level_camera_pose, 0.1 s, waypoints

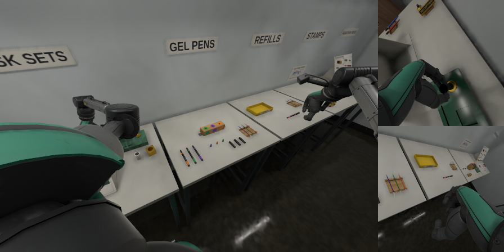R 486 313 446, 0 100 -1, 50 0 87, 26, tips 16 19 107, 16 76 108, 6 43 75, -10 40 66, -22 39 60. L -514 482 509, 29 94 17, 81 -33 49, 17, tips 16 -24 124, 23 -55 125, 6 -55 126, -9 -40 59, -21 -40 53. Base. Head 35 38. Camera 580, -1 63 78, 100 2 0
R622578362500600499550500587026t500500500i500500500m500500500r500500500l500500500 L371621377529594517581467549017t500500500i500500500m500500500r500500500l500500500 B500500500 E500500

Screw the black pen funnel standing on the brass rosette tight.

R622578362500600499550501587027r500499499 L371621378534594496594466491002t499490498i499505498m500506497r499499499l500499498
